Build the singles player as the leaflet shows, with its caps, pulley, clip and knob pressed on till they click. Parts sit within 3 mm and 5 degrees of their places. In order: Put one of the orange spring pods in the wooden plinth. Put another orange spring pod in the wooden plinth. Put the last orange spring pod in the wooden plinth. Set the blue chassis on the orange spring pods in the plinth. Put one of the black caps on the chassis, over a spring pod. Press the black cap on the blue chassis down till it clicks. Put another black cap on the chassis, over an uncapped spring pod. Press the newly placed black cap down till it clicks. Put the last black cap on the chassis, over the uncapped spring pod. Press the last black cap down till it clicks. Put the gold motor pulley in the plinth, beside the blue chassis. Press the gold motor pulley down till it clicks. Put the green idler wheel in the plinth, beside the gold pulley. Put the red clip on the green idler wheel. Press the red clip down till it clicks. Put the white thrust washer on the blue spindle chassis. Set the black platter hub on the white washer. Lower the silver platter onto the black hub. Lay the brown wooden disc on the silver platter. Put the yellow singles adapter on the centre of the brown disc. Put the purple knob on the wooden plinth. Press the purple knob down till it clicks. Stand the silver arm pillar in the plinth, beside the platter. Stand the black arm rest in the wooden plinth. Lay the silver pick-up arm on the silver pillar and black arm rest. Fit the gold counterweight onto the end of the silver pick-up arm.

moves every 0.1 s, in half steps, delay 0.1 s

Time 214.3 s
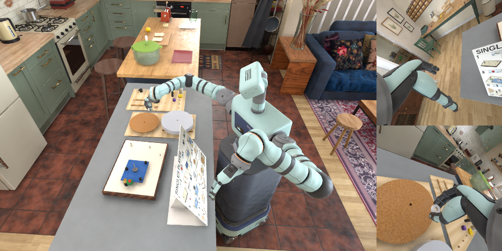C543 R438739546500600500439500579019t513523604i520555605m506554605e503704582 L533674360500600500578500563081t513510603i518411604m503410605e615668360

R495496391500466500500
R494496392497466501500e465538434
R497496392497466501500e470538429
R497498392497468501500t499504499m499498500
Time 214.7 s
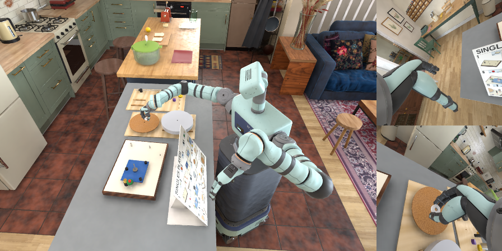C543 R436739522500600500420500560019t513523604i520555605m506554605e495711569 L533675359500600500578500563081t513510603i518411604m503410605e615668360

R496498393500468500500
R494498392499466502500
R495498391499466502500
R496498393499466502500
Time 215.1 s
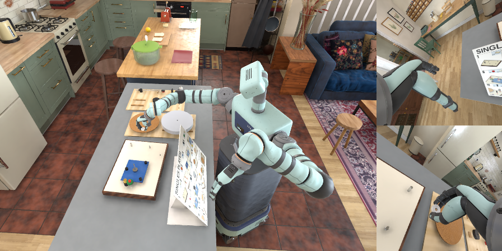C543 R435738501500600501409500541019t513523604i520555605m505555606e489716552 L533675359500600500578500563081t513510603i518411604m503410605e615668360

R496496393497466501500
R496496393497466501500
R495498395499466502500
R494498397499468502500
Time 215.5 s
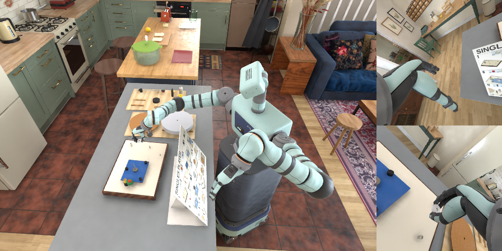C543 R433738473501600500401501513019t513523604i520555605m505555606e487717534 L533675359500600500578500563081t513510603i518411604m503410605e615668360

R495498400497468501500
R495498409497470501500
R495496420499474502500
R496496436499480502500
